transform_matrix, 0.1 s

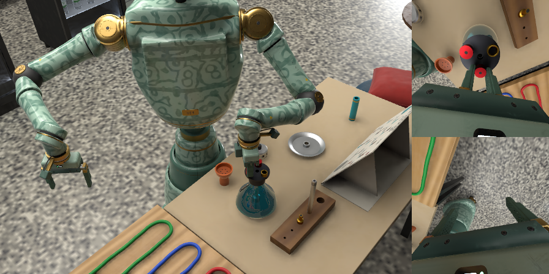R 415 -390 214, 0 0 -100, 0 -100 0, 110. L 378 191 197, 0 1 -100, 100 5 0, 24. Base. Camera 1341 94 1213, -75 -3 -67, 1 100 -6
right matrix: 1.000 0.001 0.000 0.415 0.001 -1.000 -0.001 -0.390 0.000 0.001 -1.000 0.214; gripper: 0.110
left matrix: -0.053 0.999 -0.004 0.378 0.998 0.053 0.014 0.191 0.014 -0.003 -1.000 0.197; gripper: 0.024
base: 0.000 0.000 0.000

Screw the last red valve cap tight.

right matrix: 1.000 0.001 0.000 0.415 0.001 -1.000 -0.001 -0.390 0.000 0.001 -1.000 0.213
left matrix: -0.053 0.999 -0.005 0.379 0.999 0.053 0.006 0.190 0.006 -0.005 -1.000 0.197; gripper: 0.034
